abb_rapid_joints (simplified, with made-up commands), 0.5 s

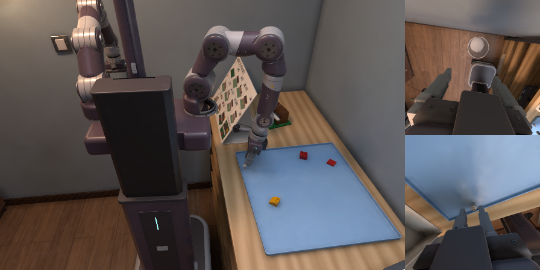R joints 104 25 51 109 -1 7 -2, 14 -380 60, 4 20 -98, -98 19 -1, 30. L joints 5 29 22 90 0 38 -5, 477 225 197, 0 0 -100, 0 -100 0, 94. Torso joints 798. Base. Camera -866 -194 886, 79 0 -62, -3 -100 -4
T_ROB_R: MoveAbsJ [103.7,24.6,51.0,109.1,-1.1,6.9,-1.9], v10, fine, tool0;
T_ROB_R: g_MoveTo 29.6;
T_ROB_L: MoveAbsJ [5.1,29.3,22.1,90.3,0.0,38.3,-5.1], v10, fine, tool0;
T_ROB_L: g_MoveTo 94.0;
Set_torso [797.8];
Set_base [0.0,0.0,0.0];

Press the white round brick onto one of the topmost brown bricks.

T_ROB_R: MoveAbsJ [103.8,25.8,51.6,108.0,-5.1,7.3,1.3], v20, fine, tool0;
